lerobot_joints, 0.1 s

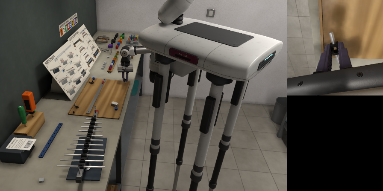R joints 74 94 -98 111 91 -80 74, 679 -157 44, 0 0 -100, 61 79 0, 15. Torso joints 675. Base. Camera -476 970 917, 55 -64 -53, -74 -67 4
{"j1.pos": 74.5, "j2.pos": 94.0, "j3.pos": -98.4, "j4.pos": 110.8, "j5.pos": 90.8, "j6.pos": -80.5, "j7.pos": 73.7, "grip.pos": 14, "t1.pos": 675.1, "forward.pos": 0.0, "left.pos": 0.0, "turn_left.pos": 0.0}

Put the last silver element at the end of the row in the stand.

{"j1.pos": 75.2, "j2.pos": 96.8, "j3.pos": -94.8, "j4.pos": 116.1, "j5.pos": 94.0, "j6.pos": -82.5, "j7.pos": 75.2, "grip.pos": 0, "t1.pos": 678.8, "forward.pos": 0.0, "left.pos": 0.0, "turn_left.pos": 0.0}
